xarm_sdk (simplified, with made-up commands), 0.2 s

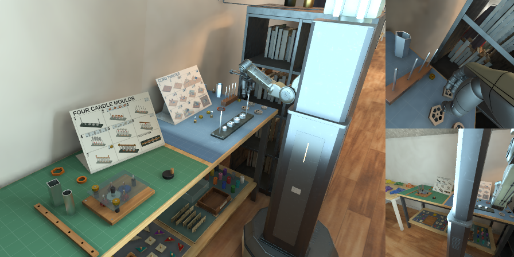R 305 578 103, 0 0 -100, 99 13 0, 33, tips 19 30 149, 31 82 150, 8 82 150, -13 49 80. Base. Camera -1419 -233 821, 71 52 -47, 60 -80 3
arm.set_servo_cartesian([305.5, 578.2, 103.3, -180.0, 0.2, 97.4])
arm.set_gripper_position(246)
arm.move_thumb(19.4, 29.6, 148.8)
arm.move_index(30.8, 82.0, 149.9)
arm.move_middle(8.0, 82.1, 149.8)
arm.move_ring(-13.4, 48.5, 79.7)
base.move(0.0, 0.0, 0.0)

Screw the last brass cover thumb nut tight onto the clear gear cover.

arm.set_servo_cartesian([304.6, 578.4, 103.5, -180.1, 0.2, 97.4])
arm.set_gripper_position(244)
arm.move_thumb(19.2, 29.5, 148.8)
arm.move_middle(8.2, 82.5, 149.9)
arm.move_ring(-13.4, 48.6, 79.7)
base.move(22.6, 0.0, -0.2)
